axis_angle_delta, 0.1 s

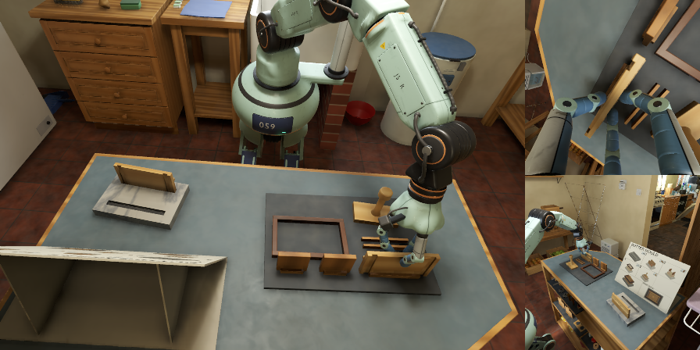R 594 304 75, 28 1 -96, -96 -6 -28, 23, tips 0 -19 147, 18 10 146, -16 9 147. Base. Camera 944 25 655, -68 -4 -73, -9 100 3

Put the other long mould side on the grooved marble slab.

position: 0.0 0.0 0.0; gripper: 1.4; thumb: 0.0 0.5 0.0; index: -0.4 -0.2 0.0; middle: 0.5 -0.3 0.0
base: 0.0 0.0 0.0
